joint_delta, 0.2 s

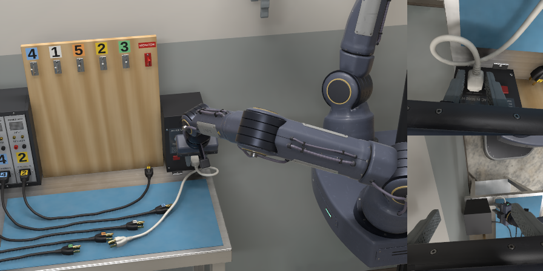R joints 42 -16 28 81 -13 107 -18, 277 -350 475, 0 0 -100, 0 100 0, 110. L joints -19 79 36 68 -46 42 -29, 472 -252 56, -1 -46 -89, 100 -1 0, 31. Torso joints 491. Camera 673 1334 1155, -12 -84 -54, -99 15 -1

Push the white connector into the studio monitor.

R500500500498500502499500 L520486503527492494501500 T499
